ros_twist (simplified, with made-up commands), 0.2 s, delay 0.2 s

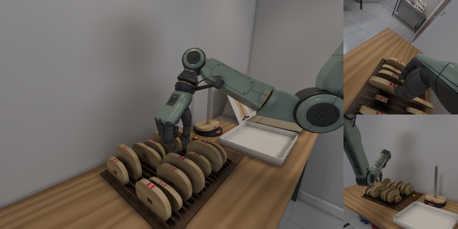R 534 182 168, -6 -13 -99, 23 96 -14, 11, tips 19 35 148, 21 77 150, 8 52 90, -13 48 80. Camera 285 552 416, 57 -76 -31, -81 -59 -2

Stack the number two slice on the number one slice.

twist: {linear: {x: 0.000, y: 0.002, z: -0.048}, angular: {x: 0.02, y: 0.02, z: 0.04}}
gripper: {position: 0.011}
thumb: {thumb_x: 0.000, thumb_y: 0.000, thumb_z: 0.000}
index: {index_x: 0.000, index_y: 0.000, index_z: 0.000}
middle: {middle_x: 0.000, middle_y: 0.000, middle_z: 0.000}
ring: {ring_x: 0.000, ring_y: 0.000, ring_z: 0.000}
